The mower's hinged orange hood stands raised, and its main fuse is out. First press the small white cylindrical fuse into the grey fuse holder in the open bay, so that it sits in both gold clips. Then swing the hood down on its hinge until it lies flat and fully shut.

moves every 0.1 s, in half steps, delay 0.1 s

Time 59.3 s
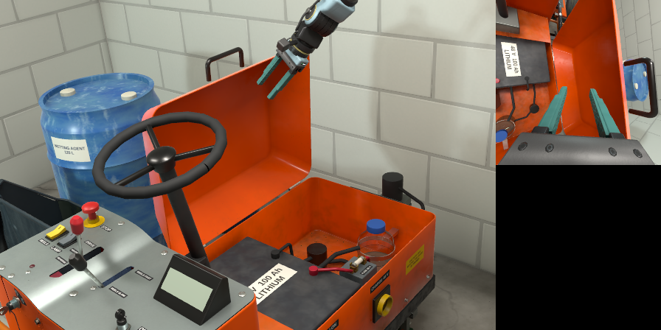C527 R498640646437575519454444569044e601542593

R457426538536512496500
R463430537536512496500
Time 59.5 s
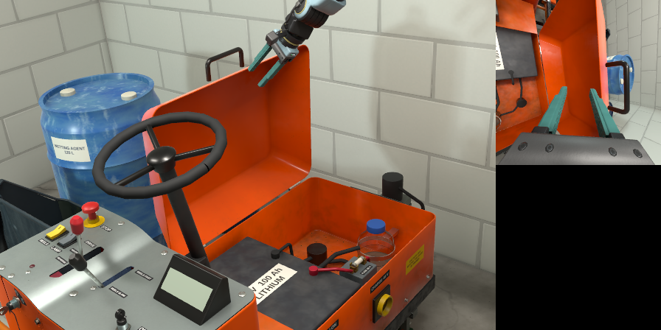C527 R492632650439572531457436563044e595542584

R469432535536512496500
R472436533538512496500
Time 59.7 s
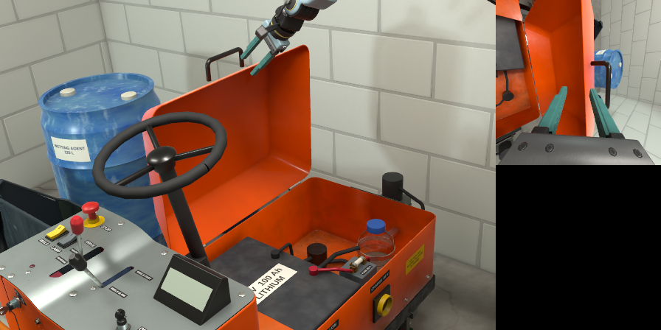C527 R489625654441568543458429556044e589543574

R474442530536510498500
R477454527533508499500
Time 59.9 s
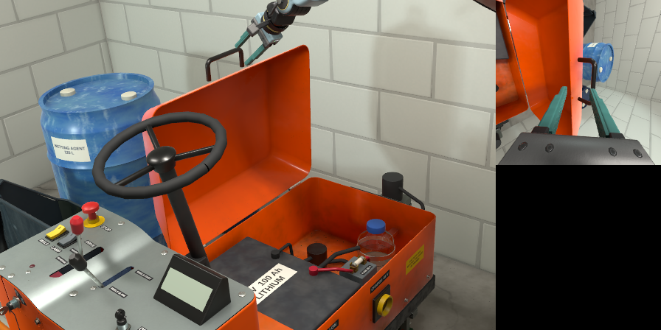C527 R485618658444563554459422548044e583547566

R482468522526508498500
R487482513518506500500
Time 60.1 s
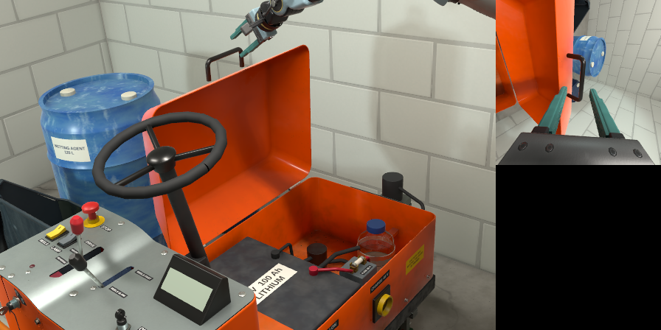C527 R483614661446557562460418540044e579552560

R492490510510504500500
hold
